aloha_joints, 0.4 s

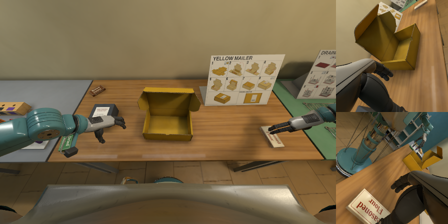R joints 43 66 -39 42 110 -96 -129, 369 -564 85, 9 2 -100, -7 100 2, 85, tips 15 -3 125, 21 97 125, 4 97 126. L joints 19 79 -38 138 57 -46 13, 337 241 132, -1 0 -100, -71 70 1, 85, tips 15 4 124, 21 -97 125, 5 -97 125. Torso joints 347. Base. Head 0 55. Camera 127 0 593, 58 0 -82, 0 -100 0
[0.332, 1.378, -0.671, 2.402, 0.987, -0.802, 0.233, 0.89, 0.015, 0.004, 0.124, 0.021, -0.097, 0.125, 0.005, -0.097, 0.125, 0.756, 1.150, -0.688, 0.732, 1.915, -1.678, -2.253, 0.89, 0.015, -0.003, 0.125, 0.021, 0.097, 0.125, 0.004, 0.097, 0.126, 0.347, 0.000, 0.000, 0.000, -0.001, 0.956]

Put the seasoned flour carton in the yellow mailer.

[0.332, 1.378, -0.671, 2.401, 0.987, -0.802, 0.232, 0.90, 0.015, 0.004, 0.124, 0.021, -0.097, 0.125, 0.005, -0.097, 0.125, 0.763, 1.137, -0.695, 0.722, 1.891, -1.671, -2.258, 0.89, 0.016, -0.003, 0.125, 0.021, 0.097, 0.125, 0.004, 0.097, 0.126, 0.347, 0.000, 0.000, 0.000, -0.002, 0.956]
